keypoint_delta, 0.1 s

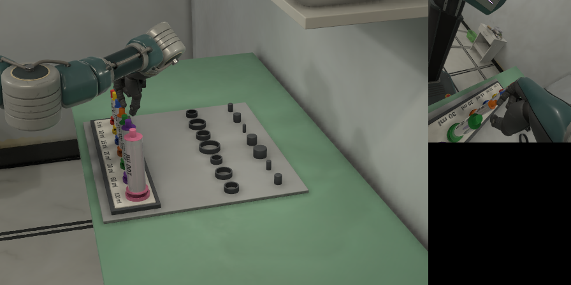R -206 659 1456, -8 99 13, -63 -15 76, 11, tips 15 28 124, 15 64 124, 6 44 74, -10 40 66, -21 39 60. Camera 805, -1 46 89, 100 2 0

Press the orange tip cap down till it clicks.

R499522500505500490500501497t500500500i499504503m500500500r500500500l500500500
